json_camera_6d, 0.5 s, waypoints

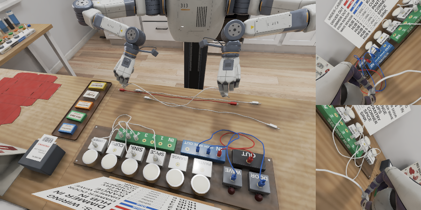R -158 -103 832, -25 56 79, -26 75 -61, 2, tips 15 35 124, 16 59 125, 7 45 63, -10 43 56, -22 42 51. L 264 -52 686, 27 68 68, 36 -73 58, 2, tips 14 -34 125, 16 -57 126, 7 -45 62, -10 -43 56, -22 -42 51. Base. Camera 1485, -12 -65 -75
{"right": {"position": [-0.158, -0.103, 0.832], "rotation": [0.933, 0.358, 0.041, -0.261, 0.750, -0.608], "gripper": 0.002, "thumb": [0.015, 0.035, 0.124], "index": [0.016, 0.059, 0.125], "middle": [0.007, 0.045, 0.063], "ring": [-0.010, 0.043, 0.056], "little": [-0.022, 0.042, 0.051]}, "left": {"position": [0.264, -0.052, 0.686], "rotation": [-0.893, -0.094, 0.440, 0.363, -0.728, 0.581], "gripper": 0.002, "thumb": [0.014, -0.034, 0.125], "index": [0.016, -0.057, 0.126], "middle": [0.007, -0.045, 0.062], "ring": [-0.010, -0.043, 0.056], "little": [-0.022, -0.042, 0.051]}, "base": [0.000, 0.000, 0.000]}

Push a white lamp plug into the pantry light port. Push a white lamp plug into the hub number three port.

{"right": {"position": [-0.172, -0.097, 0.801], "rotation": [0.965, 0.186, -0.187, -0.262, 0.750, -0.608], "gripper": 0.000, "thumb": [0.016, 0.043, 0.122], "index": [0.018, 0.051, 0.123], "middle": [0.007, 0.045, 0.063], "ring": [-0.010, 0.044, 0.056], "little": [-0.022, 0.042, 0.051]}, "left": {"position": [0.147, -0.054, 0.671], "rotation": [-0.947, -0.290, 0.142, 0.316, -0.748, 0.583], "gripper": 0.000, "thumb": [0.015, -0.046, 0.122], "index": [0.018, -0.045, 0.122], "middle": [0.007, -0.045, 0.062], "ring": [-0.010, -0.044, 0.055], "little": [-0.022, -0.041, 0.051]}, "base": [0.000, 0.000, 0.000]}
